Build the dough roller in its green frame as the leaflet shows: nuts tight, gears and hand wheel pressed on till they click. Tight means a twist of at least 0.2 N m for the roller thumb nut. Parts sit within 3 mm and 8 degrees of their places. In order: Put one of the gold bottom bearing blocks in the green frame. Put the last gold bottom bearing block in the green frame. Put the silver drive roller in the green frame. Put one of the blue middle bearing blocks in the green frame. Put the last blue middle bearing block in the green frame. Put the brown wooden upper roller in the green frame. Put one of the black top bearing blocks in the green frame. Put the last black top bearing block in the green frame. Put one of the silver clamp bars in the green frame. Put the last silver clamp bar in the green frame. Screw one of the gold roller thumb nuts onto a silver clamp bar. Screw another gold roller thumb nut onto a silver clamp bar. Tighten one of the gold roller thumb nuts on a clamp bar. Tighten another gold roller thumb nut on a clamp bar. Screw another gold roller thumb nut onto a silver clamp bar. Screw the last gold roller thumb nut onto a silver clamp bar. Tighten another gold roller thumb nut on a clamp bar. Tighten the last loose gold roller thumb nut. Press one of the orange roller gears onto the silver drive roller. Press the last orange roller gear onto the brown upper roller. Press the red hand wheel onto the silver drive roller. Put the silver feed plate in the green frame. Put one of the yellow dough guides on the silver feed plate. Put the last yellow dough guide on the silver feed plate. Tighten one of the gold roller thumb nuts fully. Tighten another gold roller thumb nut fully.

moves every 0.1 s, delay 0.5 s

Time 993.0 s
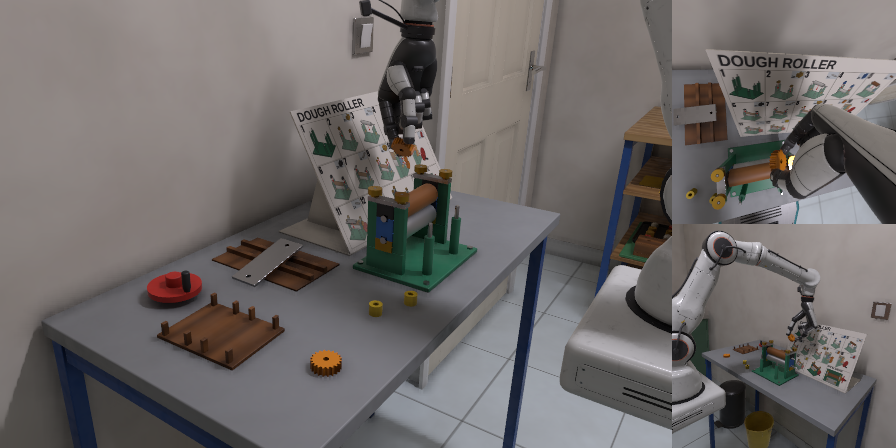C522 R538571532506576435474564573017t521541676i521595678m509564589r485561579l469559572e604484468

R523546508485504509500
R521546506485504509500
R519543504486504508500
R509529498491503505500
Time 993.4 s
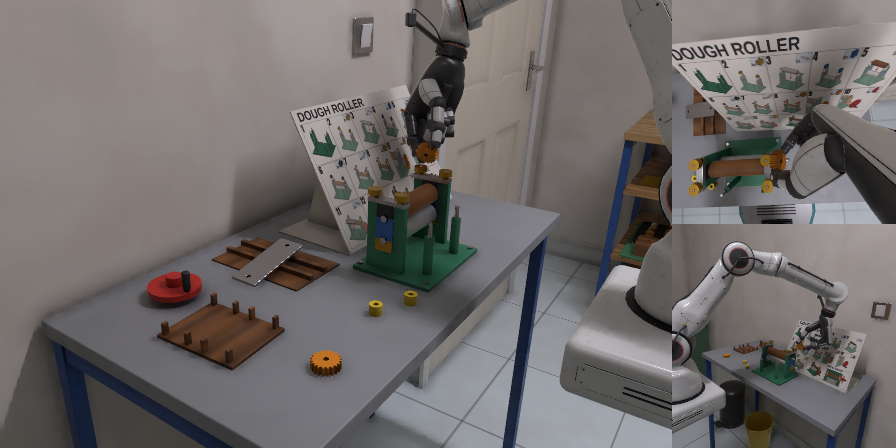C522 R550581543497560420462573556017t521541676i521595678m509564589r485561579l469559572e607494485

R501514492496502503500
R497504492499501501500
R499502495
Rt501524493i504475493
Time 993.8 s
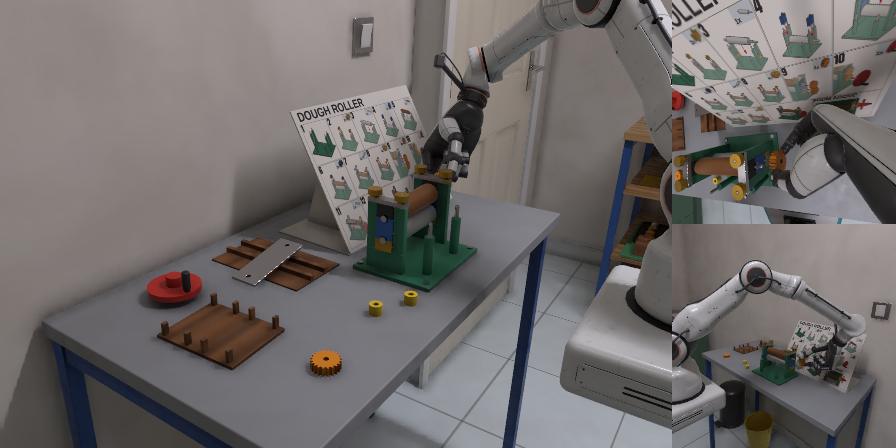C522 R559599546486539409454579541017t521541676i521595678m509564589r485561579l469559572e611509501

Rt500517495i503482495m500501499r500501498l500501499
Rt501514496i503485496r500501499
hold
Rl501499501
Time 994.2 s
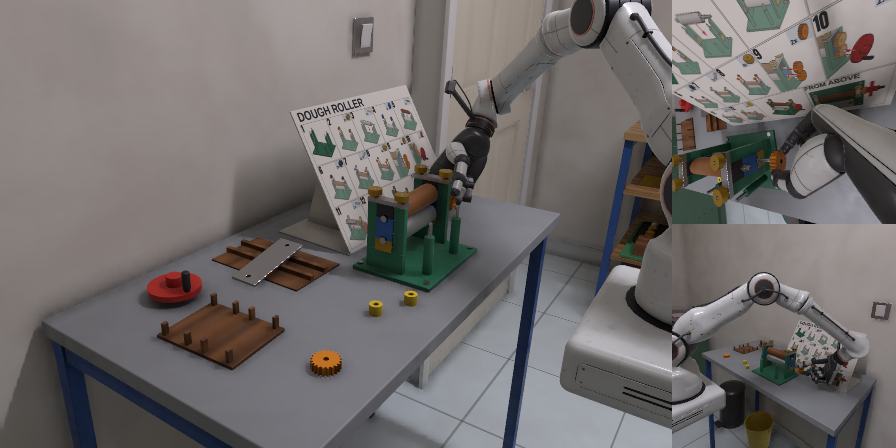C522 R560605544482531407452580536017t520541676i521595678m509564589r485561579l469559572e611512503

hold
hold
hold
R500499498
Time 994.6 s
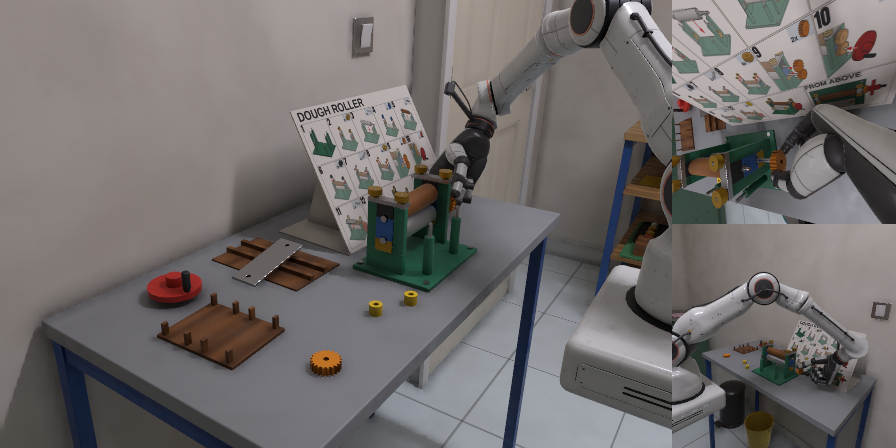C522 R560606544482532407452580536018t519540676i522595678m509565588r486562578l468560571e611511503

hold
Rm500499501
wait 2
R499499498500501500500
R497499497
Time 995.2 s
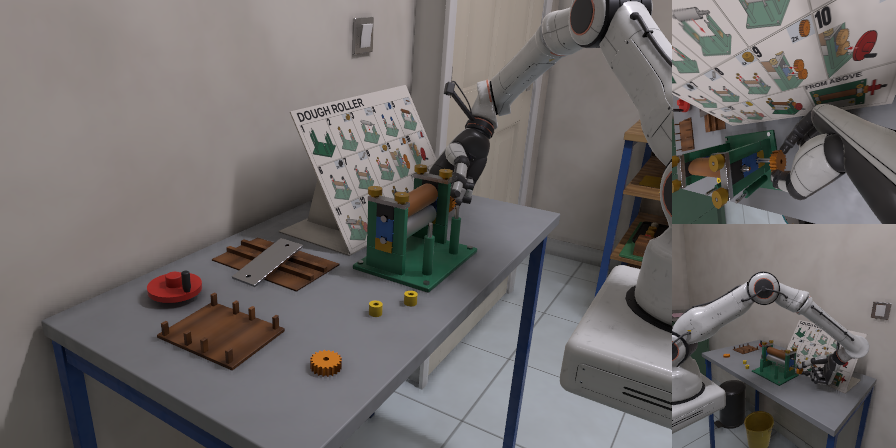C522 R560606543482532407452580536018t520540676i522595678m509564588r486562579l469559572e611511502

R497499496
R497499494
R496499493
R496498493
R498498495
R500499497
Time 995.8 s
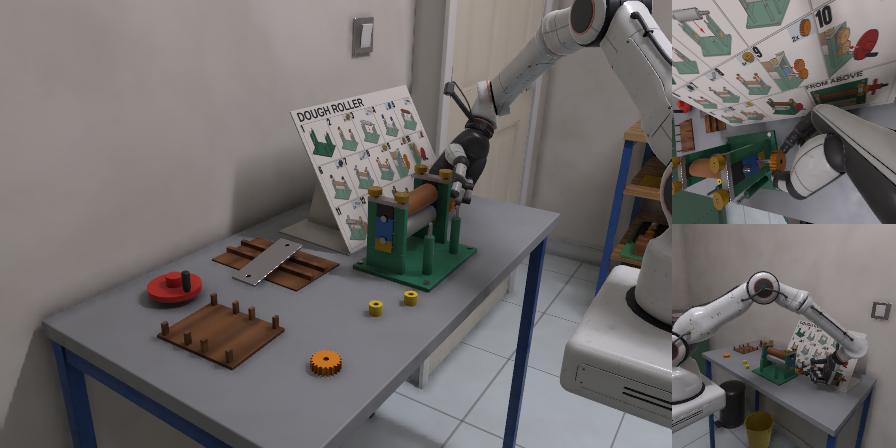C522 R559606543481531407452580537018t520540676i522595678m509564589r486562579l469559572e611511502

hold
hold
R496499493t503515497
R492499488
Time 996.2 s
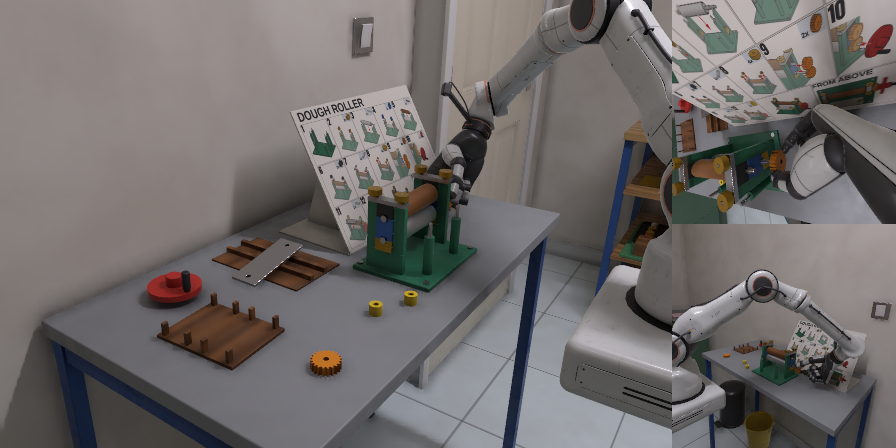C522 R557605541481532407452580537018t519540676i522595678m509564589r486562579l469559572e610509501

R491498486
R493498487
R494499490
R495499492
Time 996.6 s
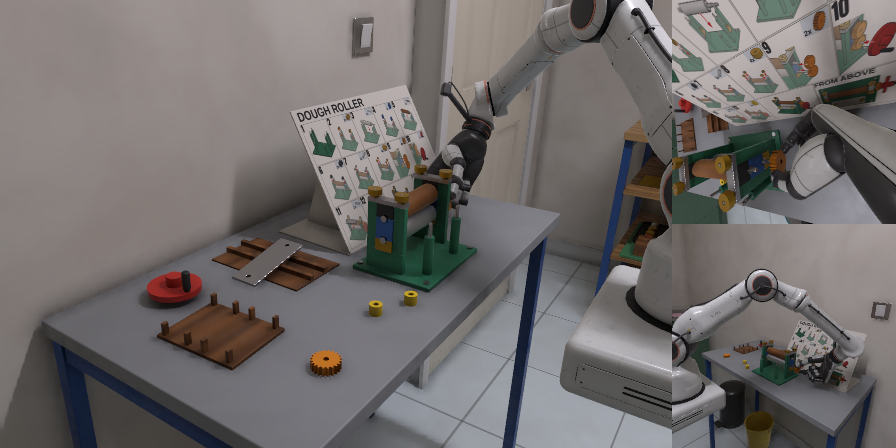C522 R557605540481532407452580537018t520540676i522595678m509564589r486562579l469559572e610509501

R496498492t503517496i502483496
R495499491t504520495i503480495
R495499491t504522494i503477494
R496499492t505525493i504474492
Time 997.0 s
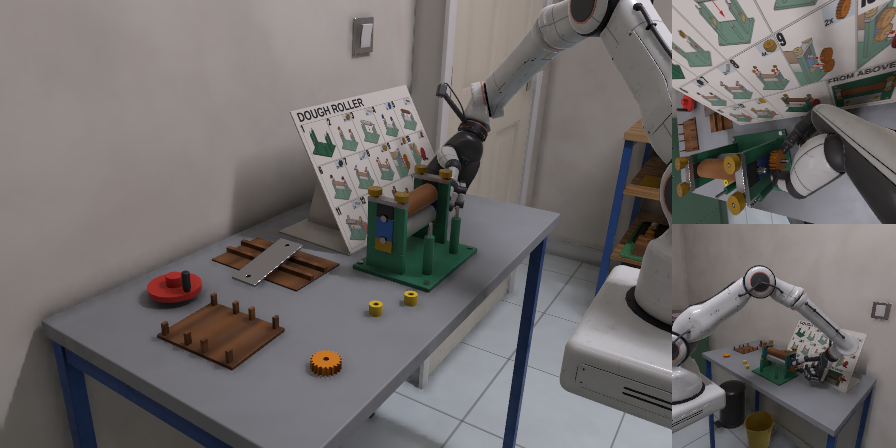C522 R553605535481532407452580537018t521540677i522595678m509564589r486562579l469559572e608506498

R498499495t506528492i505471491
R500500497t506531490i505468489
R501500499
R502500500
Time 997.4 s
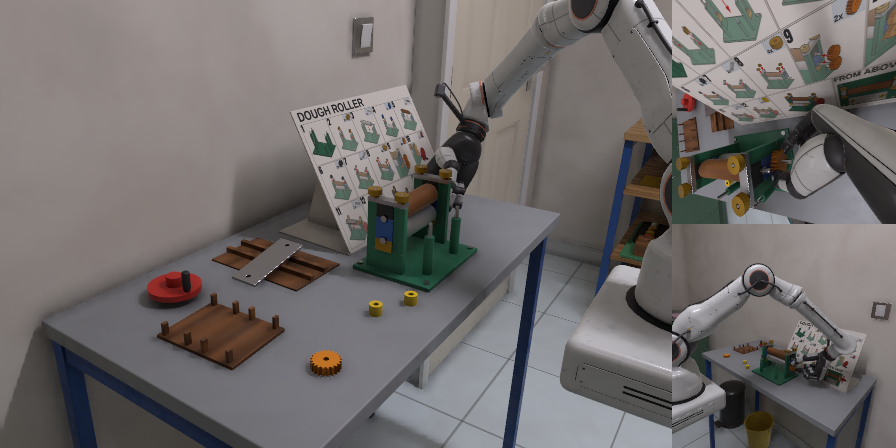C522 R553605534481532407453580537017t518541676i521595678m509564589r486562579l469559572e608505497

R503499502
R504499503
R504499503t504528491i505471491
Rt503525493i504474493
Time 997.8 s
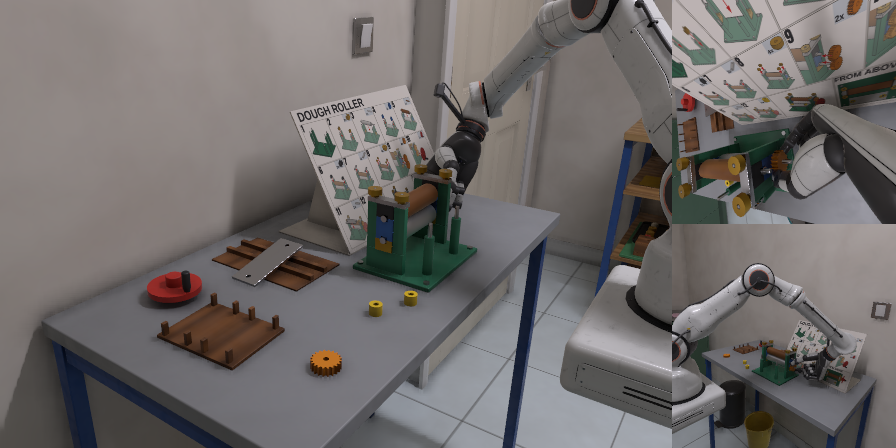C522 R553605534481532407453580537017t518541676i521595678m509564589r486562579l469559572e608505497

Rt503528491i505471491
Rt503531490i505468489
hold
R501499500t502531490
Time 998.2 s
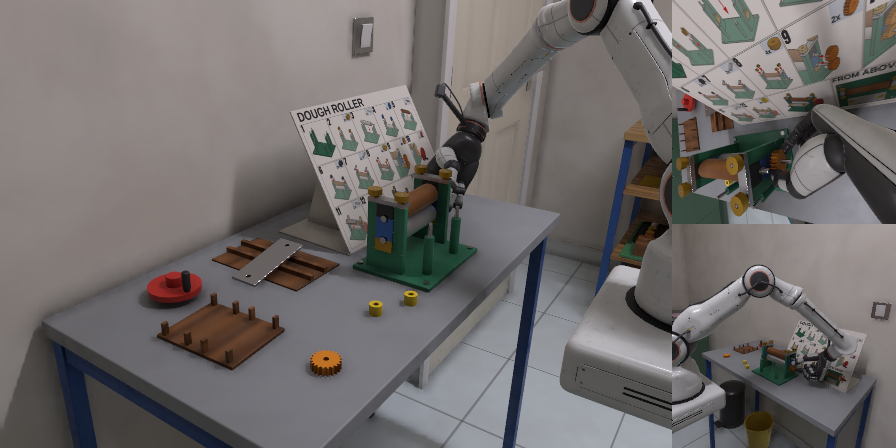C522 R553605535481531407452580536017t520541676i521595678m509564589r486562579l469559572e608506498

R500499499
R500498499
R500499498t502524493i504476493
R500499498t501508498i501491498
R499499498t501499500i500501500
Rt501499500i500501500
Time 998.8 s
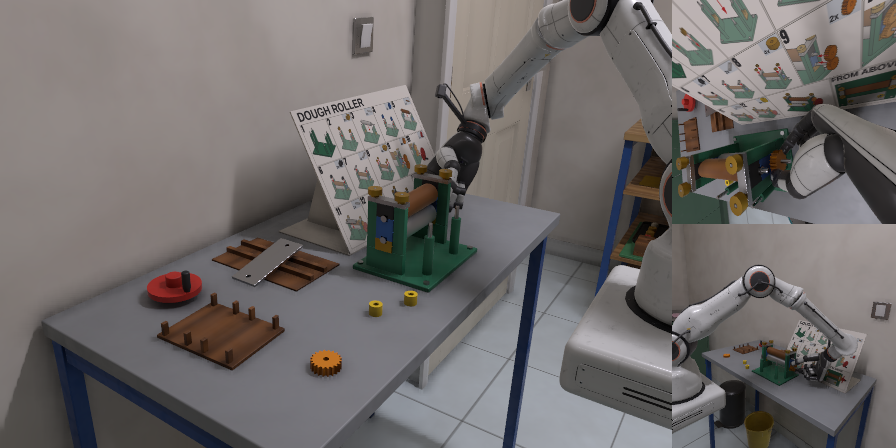C522 R553605535481531407452580537017t520541676i521595678m509564589r486562579l469559572e608506498

Rt501498500i500501500
R501499498i500502500
Rt500494500i500505500m500499503r500499502l500499502
Rt501492500i500507499m500499508
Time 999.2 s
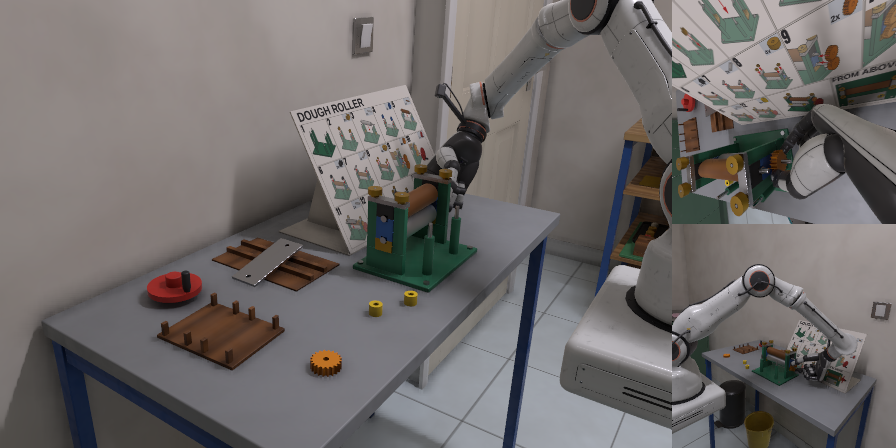C522 R553605535481532407452580537018t519540676i521596678m509564589r486562579l469559572e608506498

Rt501494500i500503499m500497510r500497508l501497507
Rm500499510r500498505l501498504
R503499502i500499500m500500508r500498509l501498508
R508499510m500500503r500499507
R515498518t500498500i500501500m499500503r500499506l501499505
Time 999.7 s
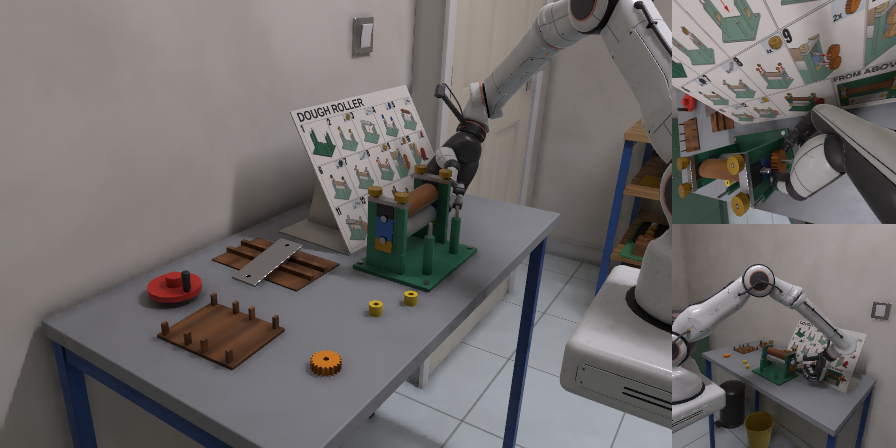C522 R553605534481532407452580537026t520535676i521600678m509563591r486561580l468559573e608506497

R523496524502501498500
R526491514504501495500m500501502l501500501
R521484490508500493500r500500501
R514479469511500490500
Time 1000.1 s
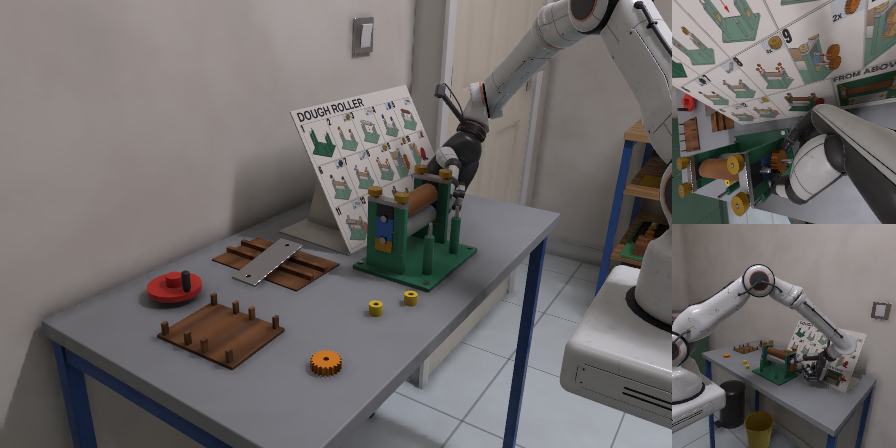C522 R554605535481532407452580537030t521531676i521603678m509561603r486558589l469556581e609507498

R510477460512501489500l500500501
R509478458512500489500
R508478456511500488500
R507478456511500488500
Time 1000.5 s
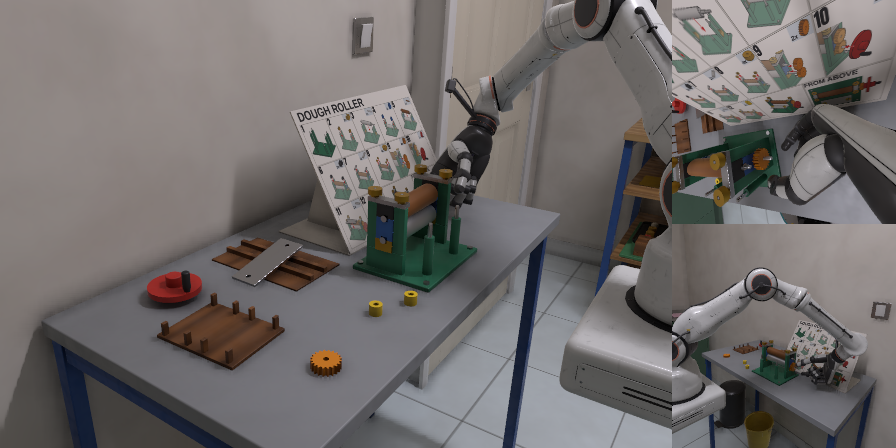C522 R563603543482536409457580541032t521529676i521604678m509562605r486557593l470555584e613503496

R506478454512500488500
R503480452513499488500
R498483449513499488500
R490488447513498488500
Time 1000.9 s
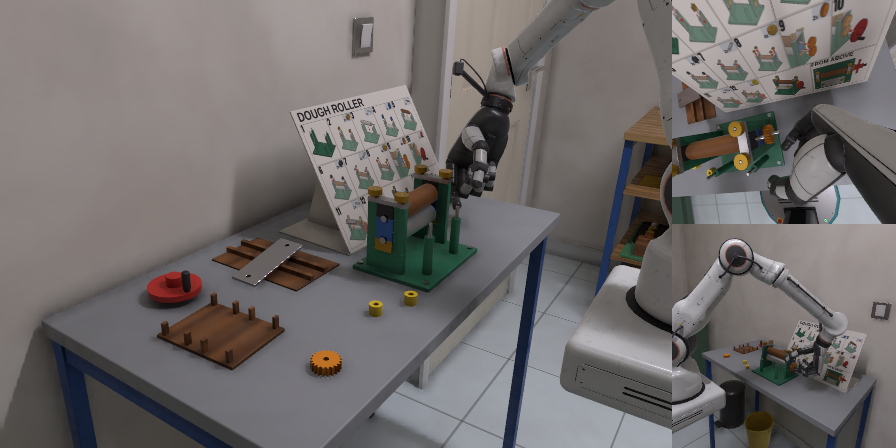C522 R568595526487554417470578555033t521529676i521604678m509562605r486557594l469555585e615484472

R482493447513498489500
R475499450512497491500
R471504456511497492500
R467509459509497493500
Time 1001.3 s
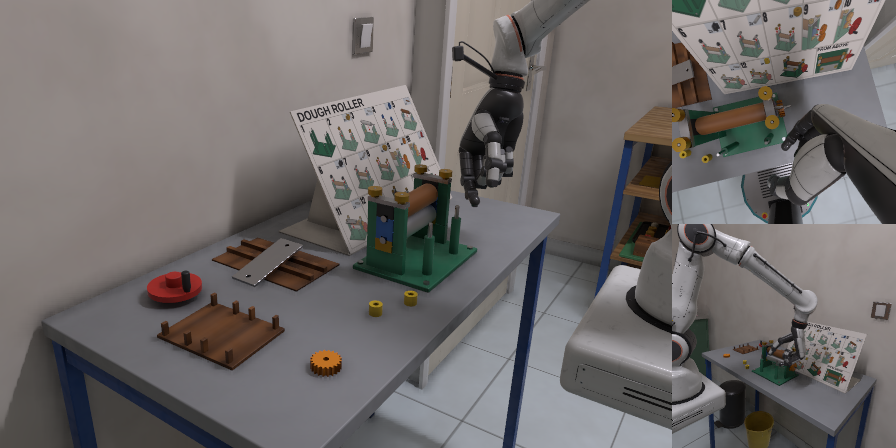C522 R570588507497570429484570569033t521529676i521604678m509562605r486557594l469555585e621474442

R465511460509497494500
R464512460509497495500
R463512459509497495500
R462513458509497494500
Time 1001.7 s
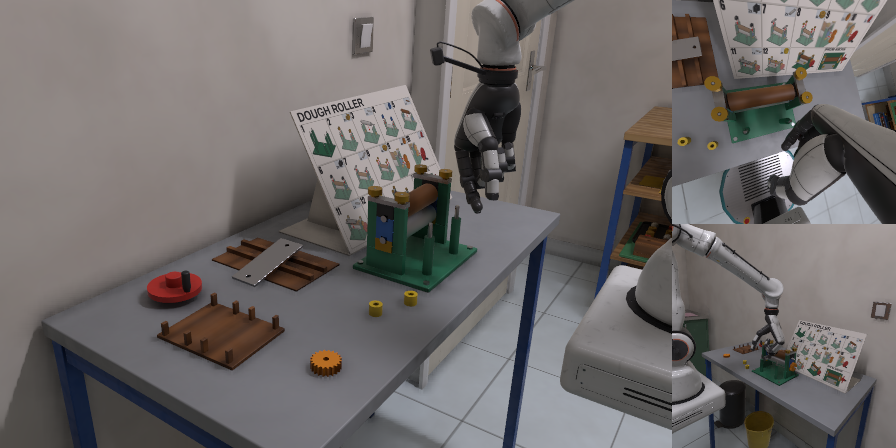C522 R562586487511582444493556582033t521529676i521604678m509562605r486557594l469555585e630473428

R462513458509496494500
R463513459509496495500
R463513460509497495500
R463514459509497494500
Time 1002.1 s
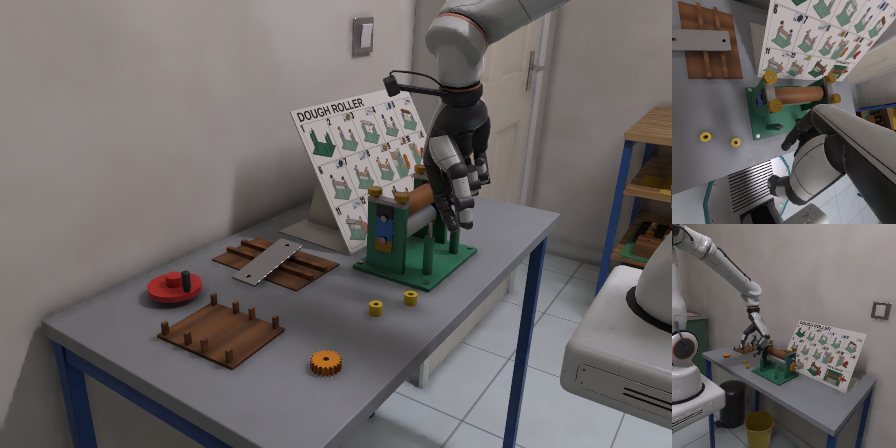C522 R547591471522589459494543590033t521529676i521604678m509562605r486557594l469555585e624473432

R463514459509497494500
R464514460509497495500
R464514460509497494500
R465514461509497494500
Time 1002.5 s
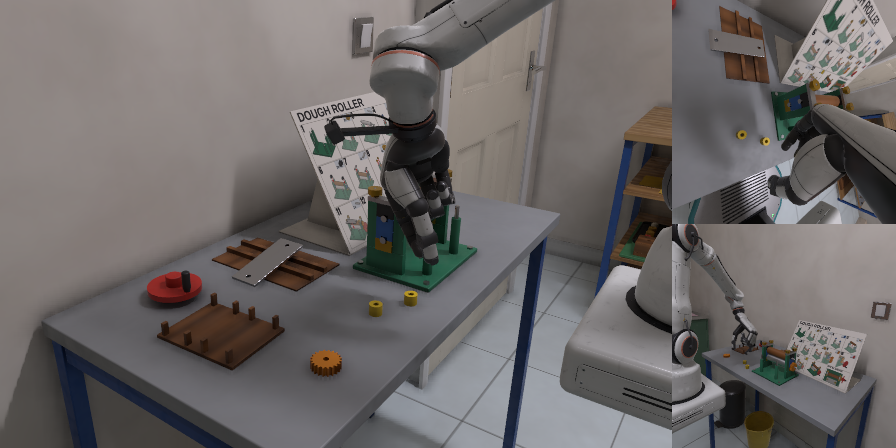C522 R531597454533591476492528596033t521529676i521604678m509562605r486557594l469555585e604476432

R467513463508497495500
R476510472506498496500
R485507482504499497500
R492504492
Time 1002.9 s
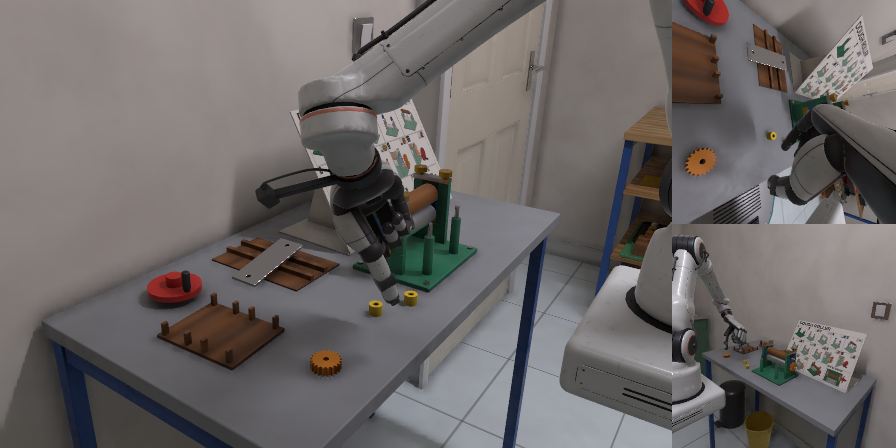C522 R515603437542590493490513599033t521529676i521604678m509562605r486557594l469555585e581486422

R496501497
R499499500499500500500
hold
hold
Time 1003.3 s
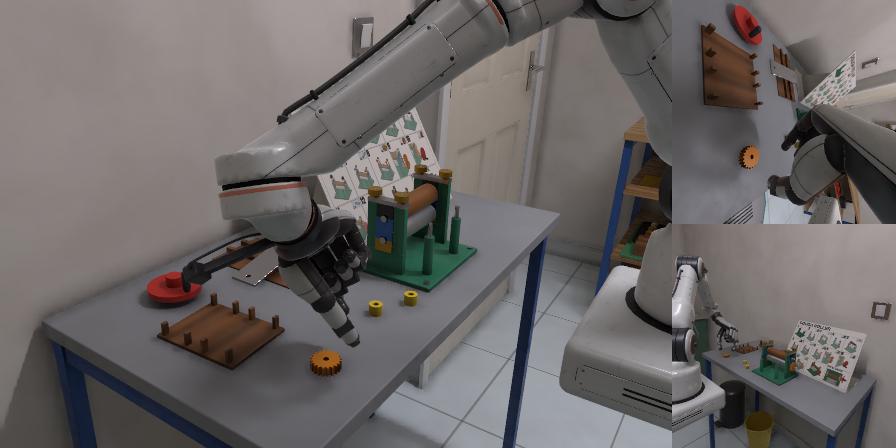C522 R502607424549587506487500599033t521529676i521604678m509562605r486557594l469555585e566499413

hold
hold
hold
R502500502
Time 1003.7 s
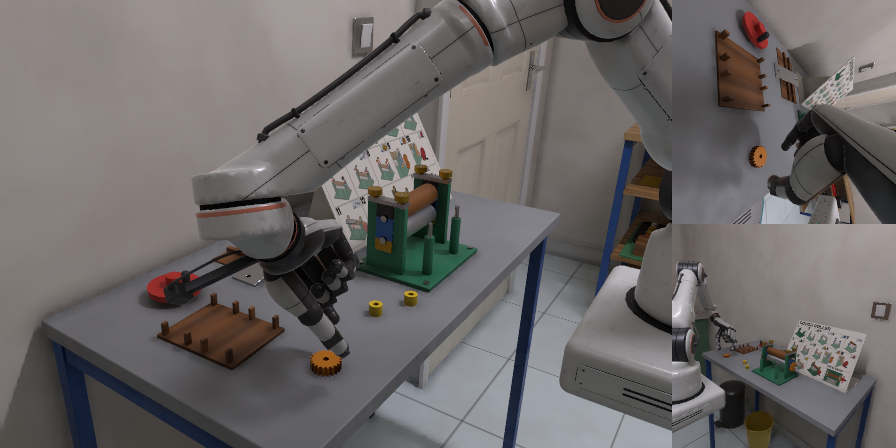C522 R500608422550586507486500599033t521529676i521604678m509562605r486557594l469555585e565501412

hold
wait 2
R497505500
R493511500
R493517501
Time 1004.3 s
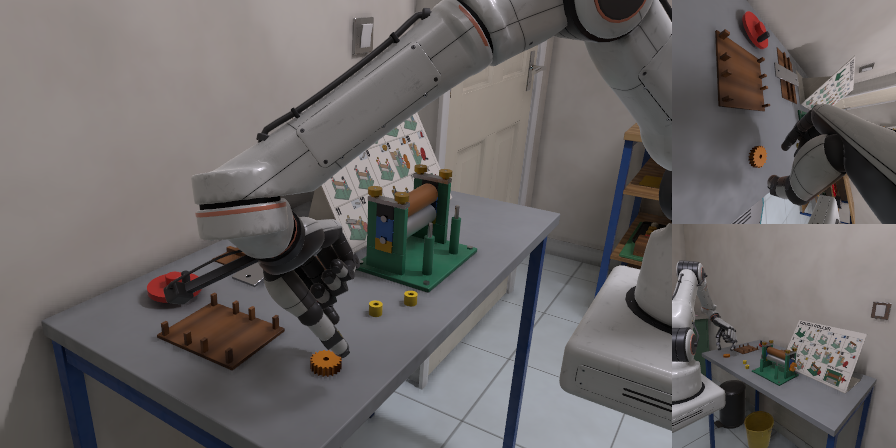C522 R501608423550586507486500599033t521529676i521604678m509562605r486557594l469555585e565500412

R494518501
R497517501
R500514500t501503500i500498500
R501508500t501505500i500496500
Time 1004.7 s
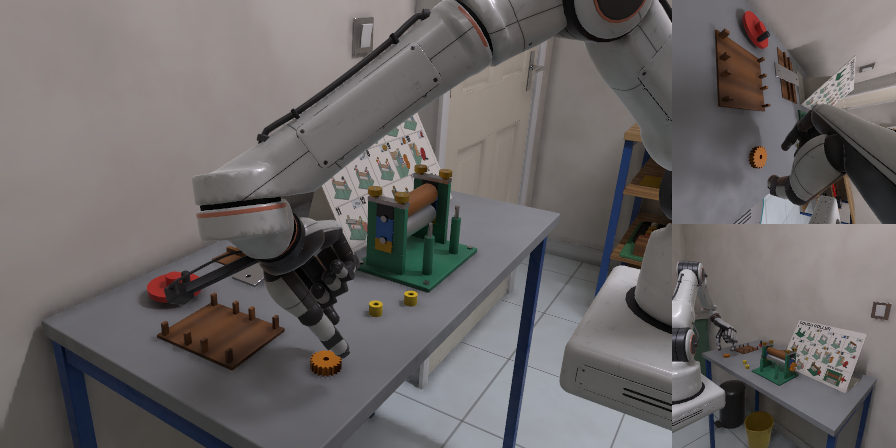C522 R499610423550586507486500599033t521529676i521604678m509562605r486557594l469555585e563503412

R501503500
Rt500504500i500496500
Rt500504500i500496500
hold
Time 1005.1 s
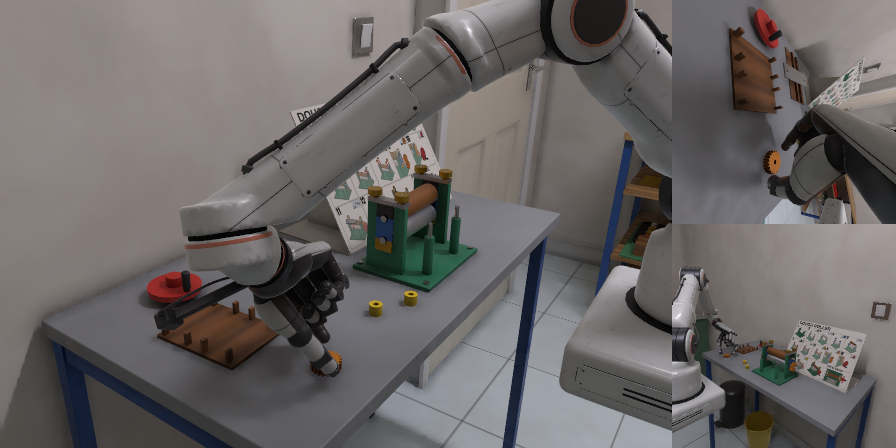C522 R497618423551586507486500599033t521529676i521604678m509562605r486557594l469555585e559507411

Rt501504500i500495500
Rt501504500
R502501500500500500500t501504500i501495500
Rt501504500i501494500
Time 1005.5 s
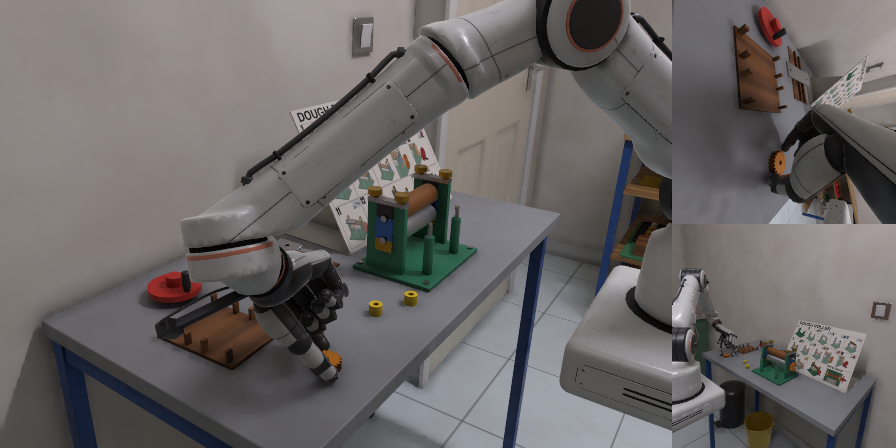C522 R497619423550586507486500599026t520534676i521601678m509562605r486557594l469555585e559507411

Rt501504500
Rt501504500i501493500
Rt501505499i501492498l501500499
R503500500t502516496i503481495m500500496r500500497l501501497
R503492501499500501500t503527492i504471491m500499495r500500496l501501496
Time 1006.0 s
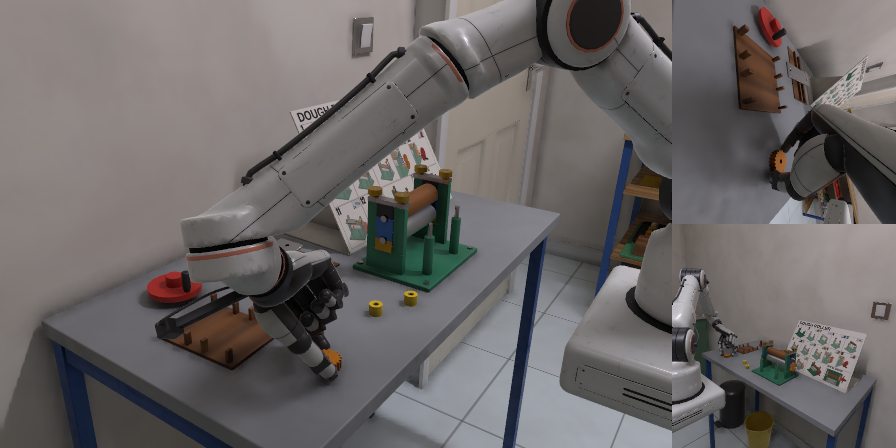C522 R497619423550586507486500599021t520538677i521599678m509562605r486557594l469555585e559507411

R504483505498499502500t504531490i505469490m500500495r500500496l501501496
R508473515495498505500t503529491i504472491m500500495r500500496l501501496
R513469526492496508500t503527492i504474492m500500496r500500496l501501497
R515466533491495511500t503529490i504471490m500500496r500501496l500501497
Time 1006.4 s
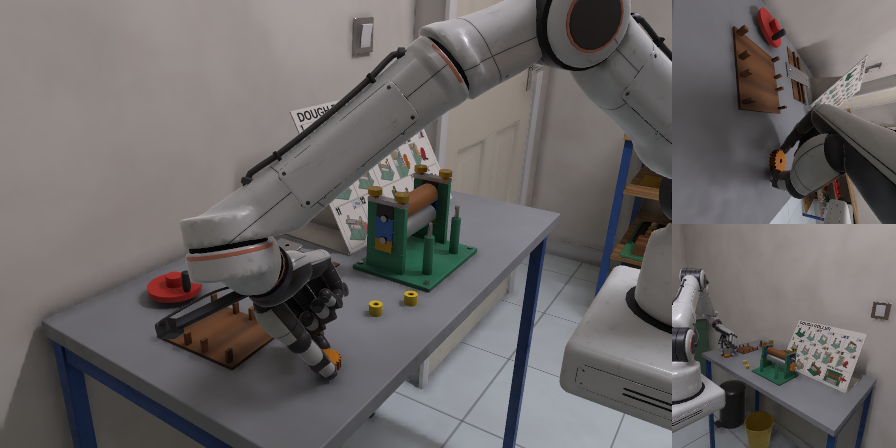C522 R497619423550586507486500599018t521540677i521596678m509562605r486557594l470555584e559507411

R516466534490495512500t503531490i504469490m500500496r500501496l500500497
R517465535489495512500m500500496r500501496l500501497
R518464537489495512500i505469490m500500496r500501496l500501497
R518464539490495513500m500501496r499501497l500501497
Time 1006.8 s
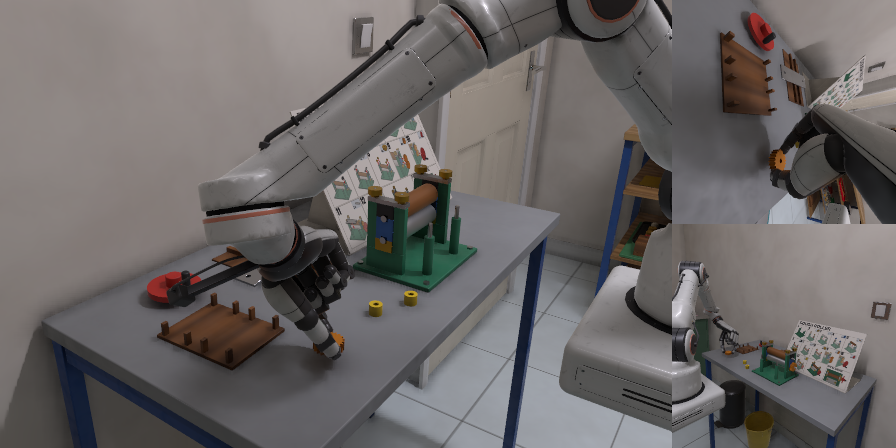C522 R499610429543590503483506598016t521541677i522595678m509562597r486557587l470557578e569495417

R518465539490495513500
R520467541489495513500m500502498r499502498l500501499
R522469543489496513500
R523474544489496512500
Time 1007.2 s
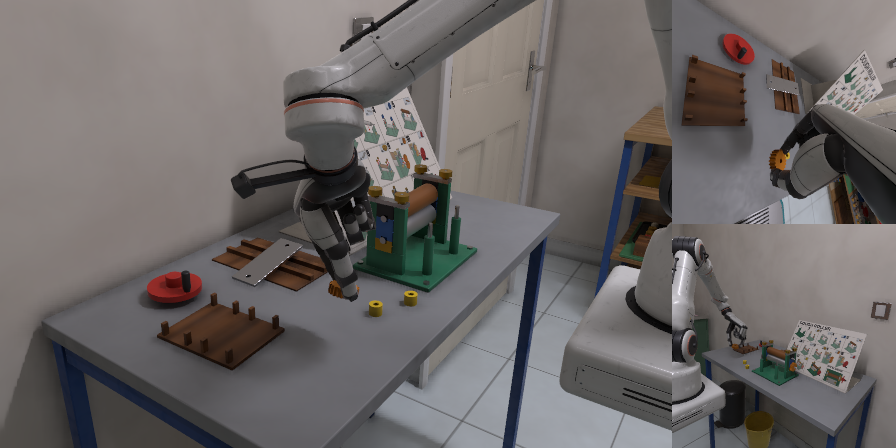C522 R506596443527596490473518595016t521541676i521595678m510562592r486558582l470558575e594479428

R524479544490496512500
R524485544490497511500
R526488544490498510500
R526492544491498510500
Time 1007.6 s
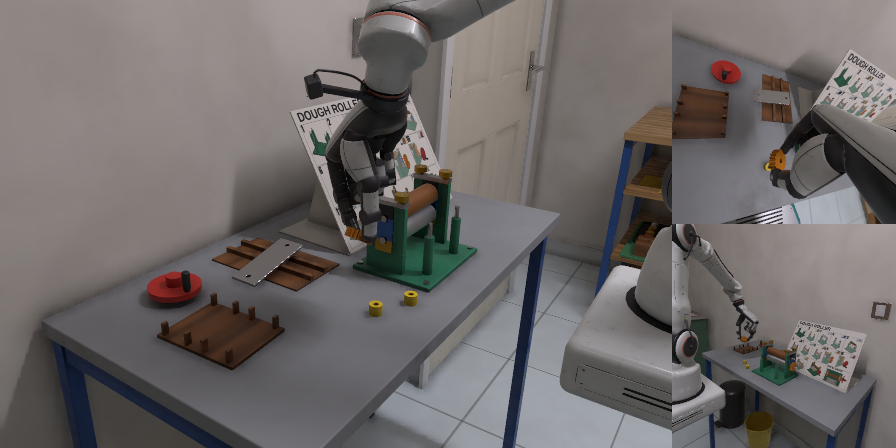C522 R512584458511596476462526589017t521541676i521595678m510564589r486560580l469559573e614474432

R527494544491498510500
R528496546491498510500
R527496546491498510500
R528497546490497510500
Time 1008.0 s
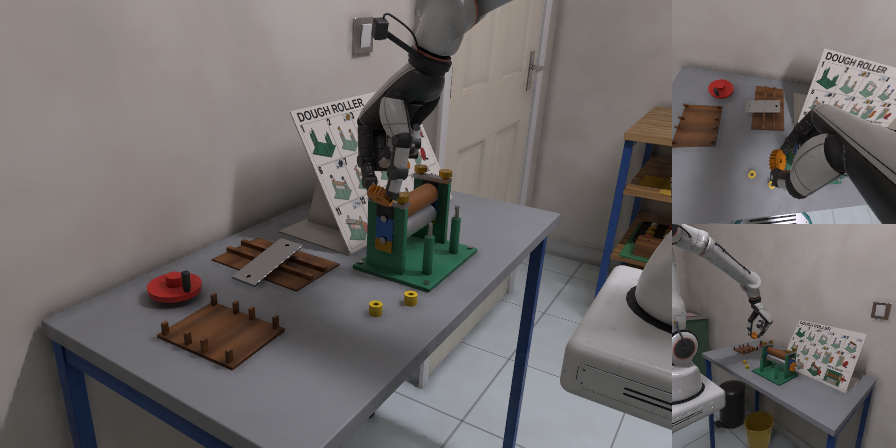C522 R523575478494591458452534581017t521541676i521595678m510564589r485560580l469559573e630473429

R529497547489497510500
R529498547489497510500
R529498547489497510500
R528502546489497511500
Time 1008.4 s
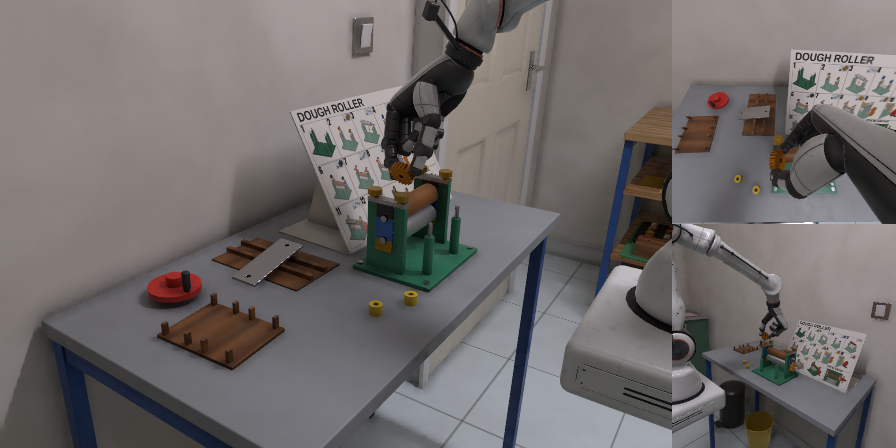C522 R534572497482582445443537574017t521541676i521595678m510564589r485560580l469559573e626473432

R526511545490498511500
R523522541491498510500
R518534534493498508500
R513542526496498507500
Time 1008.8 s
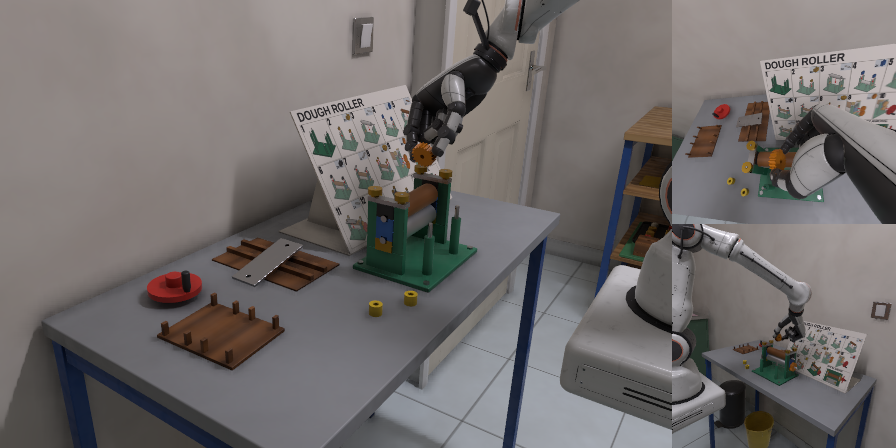C522 R546570516472568432434538565017t521541676i521595678m510564589r485560580l469559573e620475450

R509545520498499506500
R506541514498500505500
R500527503499500503500
R496514494
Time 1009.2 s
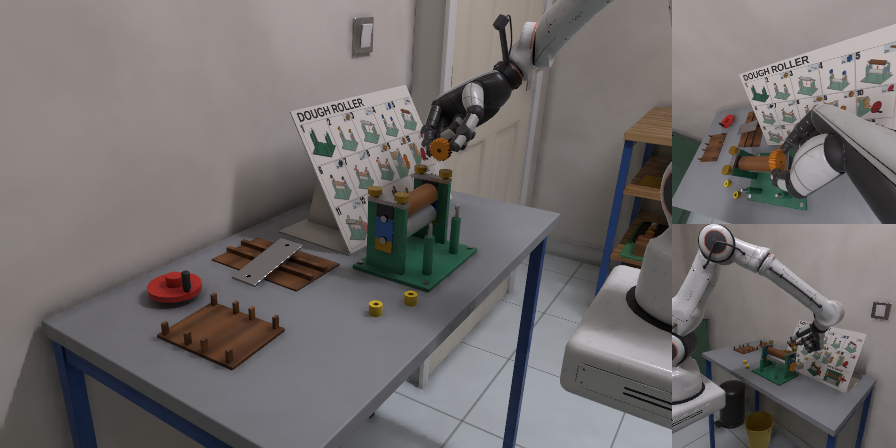C522 R556578534465554423427535558017t521541676i521595678m510564589r485560580l469559573e620485476

R494505492501500500500
Rt503530490i505470490r500501499
R499500497t502523493i504477493m500500499l500500499
Rt501515496i502484496r500502498
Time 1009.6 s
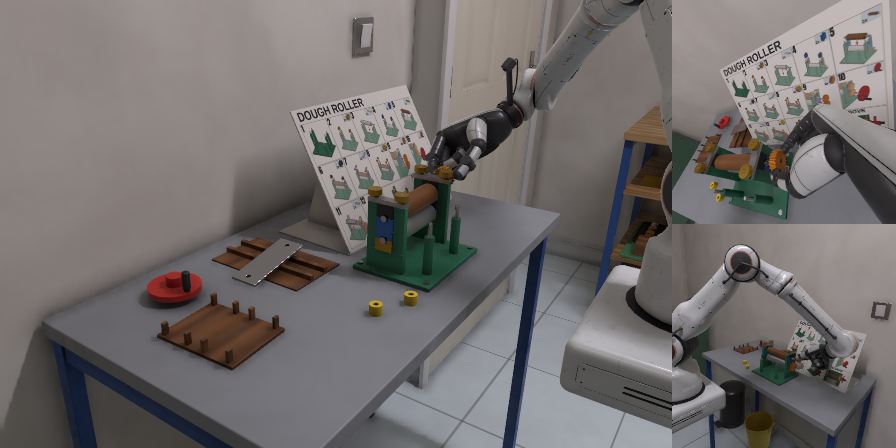C522 R559593541461548421423530556017t521541676i521595678m510564589r485560580l469559573e620496491

Rt501513496i501485496r500501499
hold
Rt501515496
hold
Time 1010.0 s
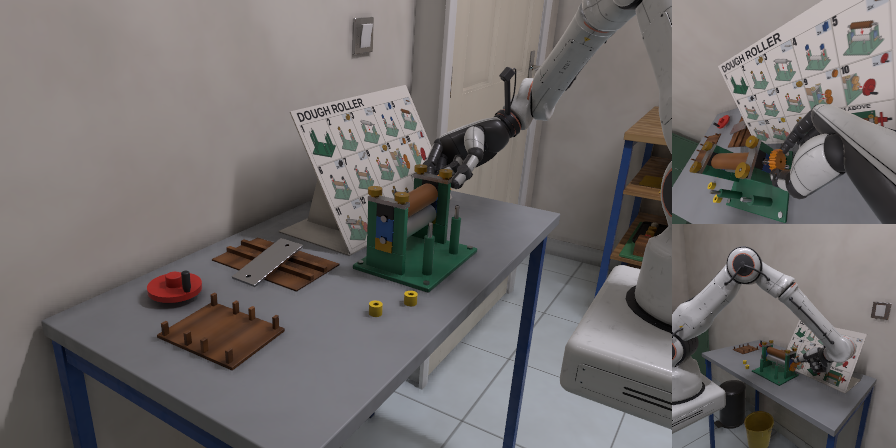C522 R557595539461548421423530556017t521541676i522595678m510564589r486561580l469560572e620496490

hold
hold
R500499498
R500499497
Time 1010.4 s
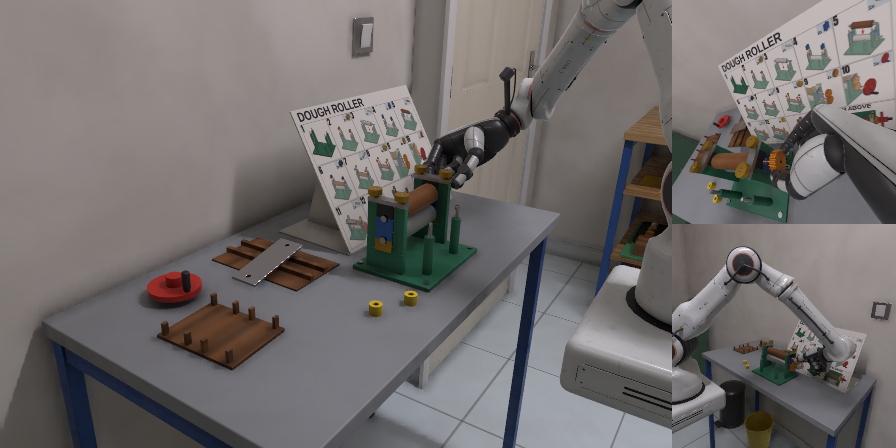C522 R557595539461548422423530557018t521540676i521595678m510564588r486562579l468560572e620496490

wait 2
R500499499499499500500
R500500498
R499500497499500501500
R498500495
R497499494
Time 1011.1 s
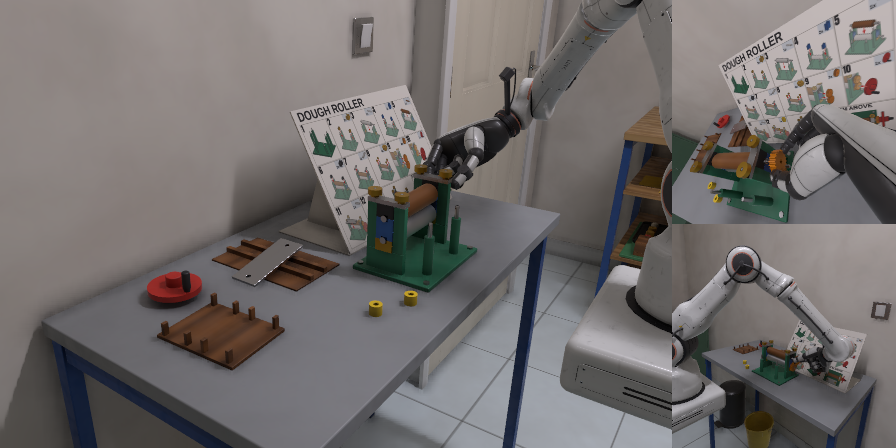C522 R557595539461548422423530557018t521540676i521595678m510564588r486562579l468560572e619495490

R496499493
R496499492
hold
hold
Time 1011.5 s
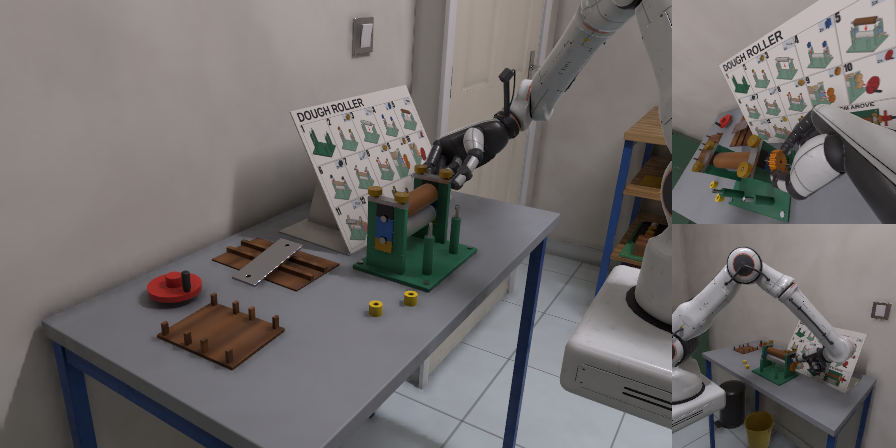C522 R556595538461547421423530556018t521540676i521595678m510564588r486562579l468560572e619496490

hold
hold
R498499496
R496499493
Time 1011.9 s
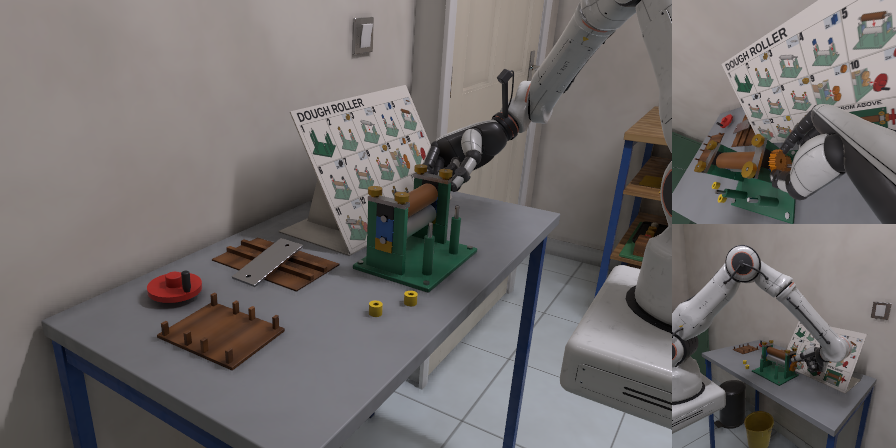C522 R555595535461547421423530556018t521540676i521595678m510564588r486562579l468560572e619495489

R496499492
R497499493
R496499492t502518496i503482496m500500501l501500501
R495499491t503521495i503479495
Rt504524493i504476493
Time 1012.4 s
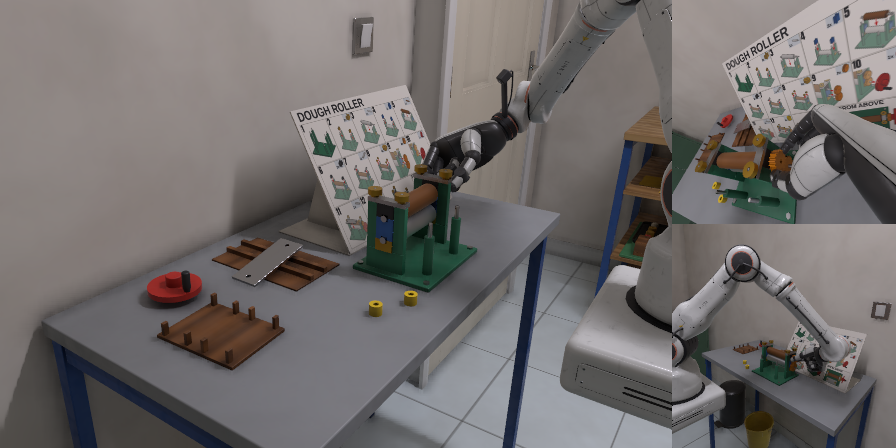C522 R554595534461547421423530556018t521540676i521595678m510564588r486562579l468560572e618494488

R496500492t505526493i505473492
R498500494t506529491i505470490
R499500496t505530491i505468490
R500501499
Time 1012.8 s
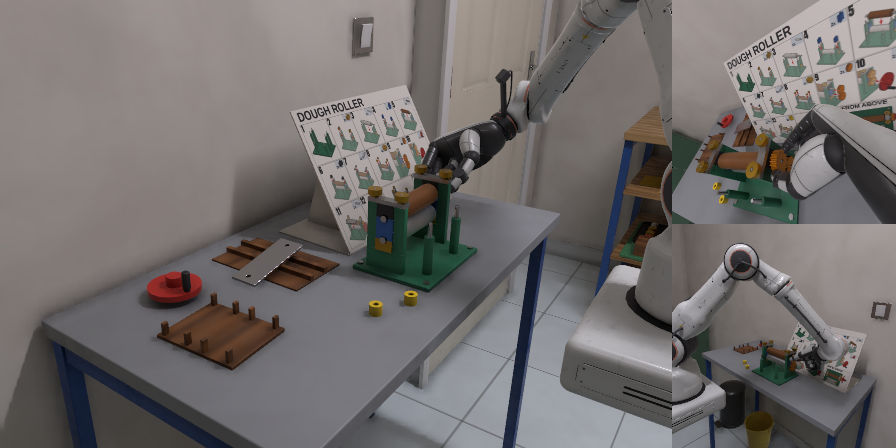C522 R553595534461547421423530556017t519541676i521595678m510564589r486562579l469560572e618493487

R502500501
R503500502
R503500503
R503500502t503524493i504475493m500500499
Rt502525493
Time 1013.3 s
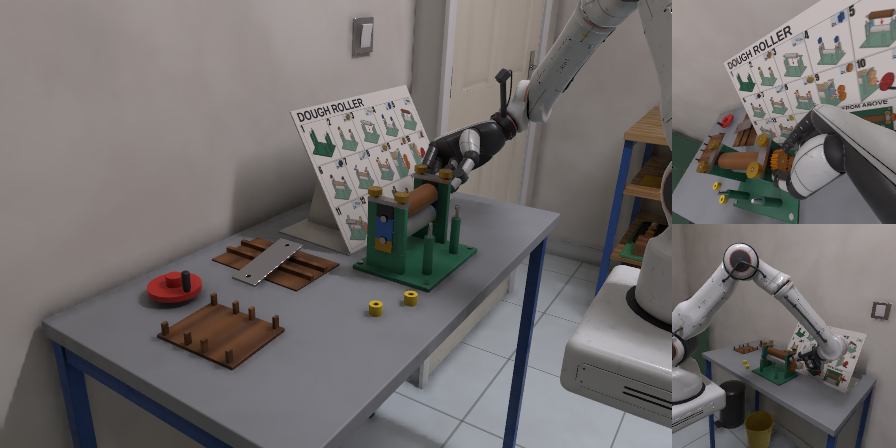C522 R553595534461547421423530556017t519541676i521595678m510564589r486562579l469560572e618494488

R502499501t502528491i505472491
Rt502531490i505469489m500500501
hold
R501499500
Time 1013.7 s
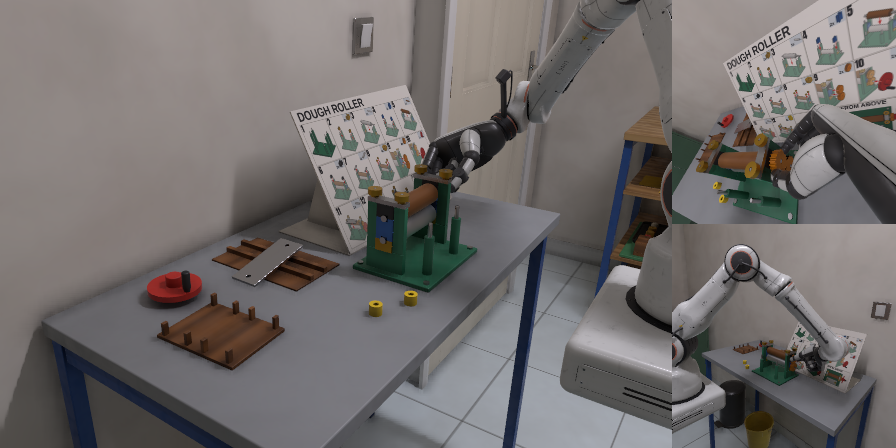C522 R554595534461547420422530555017t521541676i521594678m510564589r486562579l469560572e618495488

R500499499
R500499498
R500499498t501523493i504476493
R500499497t500508498i501492498
R499500497t501499500i500501500
Rt501498500i500501500
Ri500501500
Rt500498500i500502500
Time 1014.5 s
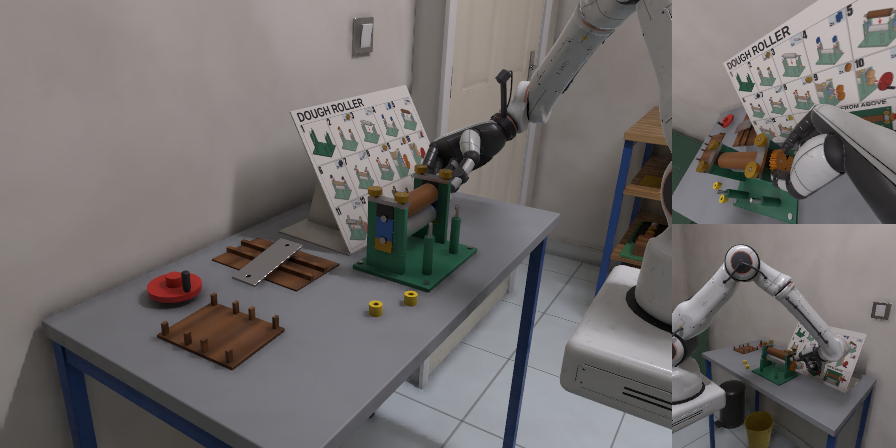C522 R554595534461547421423530556017t520541676i521595678m510564589r486562579l469560572e618494488

Rt500494500i500505500m500499502r500499502l500499502
Rt500491500i500506500m500499508
Rt501494500i500503500m499497511r500497508l501497507
Rm499498510r500498505l501499504
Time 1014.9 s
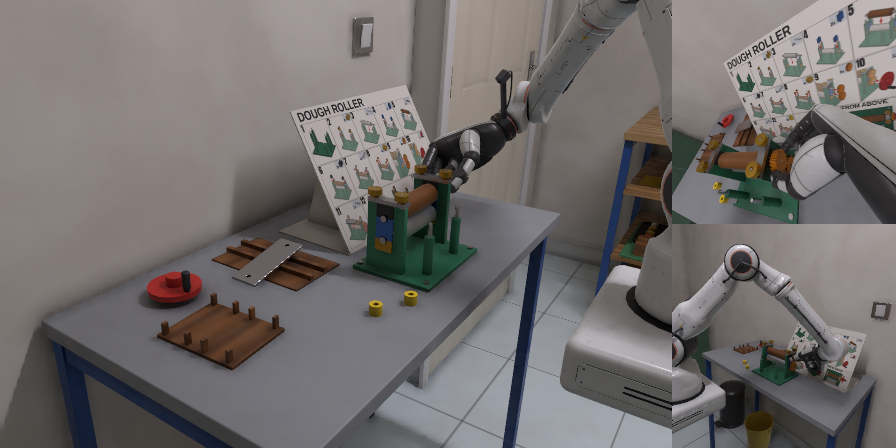C522 R554595534461547421423530556021t521538676i521597678m510564589r486562579l469560572e618494488

R504498504m499500507r500498509l501498507
R508497511m500500503r500499507l501499506
R504486512503498500500t500494501i500505500m500501503r500499506
R492470507507495501500t500489501i500511500
